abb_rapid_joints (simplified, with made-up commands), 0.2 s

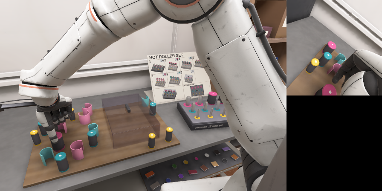R joints -62 29 99 -58 41 72, 441 547 91, -1 0 -100, 97 26 -1, 31, tips 21 30 176, 21 103 178, 9 62 105, -14 57 94, -30 55 85. Torso joints 531. Base. Camera -115 283 540, 87 -12 -47, -13 -99 2
MoveAbsJ [-62.0,28.7,98.6,-58.3,41.4,71.8], v10, fine, tool0;
g_MoveTo 31.0;
Set_thumb [21.3,30.1,176.4];
Set_index [21.3,103.3,178.4];
Set_middle [8.8,61.5,104.9];
Set_ring [-14.1,57.2,93.6];
Set_little [-30.2,55.1,84.5];
Set_torso [530.6];
Set_base [0.0,0.0,0.0];

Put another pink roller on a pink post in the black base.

MoveAbsJ [-62.0,30.2,99.2,-60.3,39.7,75.4], v100, fine, tool0;
g_MoveTo 30.6;
Set_thumb [21.4,29.9,176.4];
Set_index [21.1,102.7,178.3];
Set_middle [8.7,61.8,105.3];
Set_ring [-14.2,57.3,93.5];
Set_little [-29.8,55.1,84.6];
